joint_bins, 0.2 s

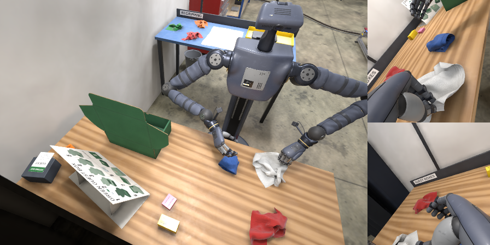R joints 26 50 -55 127 23 -26 104, 441 -16 183, 1 92 -38, 100 -1 0, 60, tips 15 9 124, 21 85 125, 4 84 125, -12 85 122, -27 86 109. L joints 37 87 -77 131 49 -22 14, 353 256 63, 6 -6 -100, -70 71 -8, 0, tips 14 -36 125, 21 -51 126, 2 -50 127, -13 -47 122, -28 -49 109. Torso joints 723. Base. Camera 1003 -134 962, -62 -18 -76, -30 95 2

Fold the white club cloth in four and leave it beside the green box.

125 127 130 125 128 136 129 160 128 128 128 128 128 128 128 128 128 128 128 128 128 128 128 136 138 135 132 164 129 103 0 128 128 128 128 128 128 128 128 128 128 128 128 128 128 128 128 128 128 128
